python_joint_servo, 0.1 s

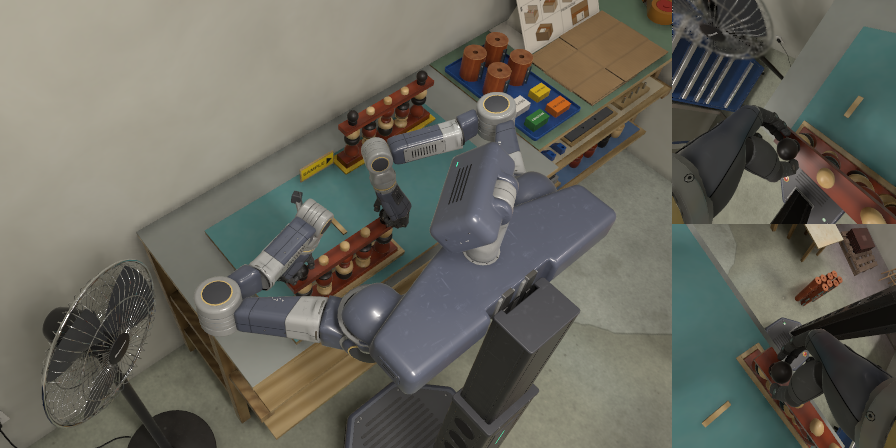R joints 33 88 -99 96 98 -93 -138, 411 -143 218, 32 12 -94, -88 -34 -35, 39, tips 15 20 124, 24 74 126, 6 74 126, -10 40 66, -21 39 60. L joints 36 86 -98 108 73 -96 141, 415 141 220, -12 -32 -94, -34 -88 34, 39, tips 15 -19 125, 23 -74 126, 6 -74 126, -10 -40 66, -22 -39 59. Torso joints 684. Base. Camera -302 617 1650, 44 -36 -82, -63 -78 1
right.servo_j([0.578, 1.543, -1.733, 1.683, 1.717, -1.631, -2.407])
right.gripper.move(0.039)
right.move_thumb(0.015, 0.020, 0.124)
right.move_index(0.024, 0.074, 0.126)
right.move_middle(0.006, 0.074, 0.126)
right.move_ring(-0.010, 0.040, 0.066)
right.move_little(-0.021, 0.039, 0.060)
left.servo_j([0.632, 1.507, -1.718, 1.878, 1.273, -1.675, 2.462])
left.gripper.move(0.039)
left.move_thumb(0.015, -0.019, 0.125)
left.move_index(0.023, -0.074, 0.126)
left.move_middle(0.006, -0.074, 0.126)
left.move_ring(-0.010, -0.040, 0.066)
left.move_little(-0.022, -0.039, 0.059)
torso.move(0.684)
base.move(0.000, 0.000, 0.000)

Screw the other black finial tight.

right.servo_j([0.567, 1.551, -1.745, 1.720, 1.642, -1.669, -2.711])
right.gripper.move(0.030)
right.move_thumb(0.015, 0.025, 0.124)
right.move_index(0.024, 0.067, 0.126)
right.move_middle(0.006, 0.068, 0.126)
left.servo_j([0.600, 1.455, -1.672, 1.821, 1.333, -1.774, 2.784])
left.gripper.move(0.030)
left.move_thumb(0.015, -0.025, 0.125)
left.move_index(0.023, -0.068, 0.126)
left.move_middle(0.006, -0.068, 0.126)
torso.move(0.685)
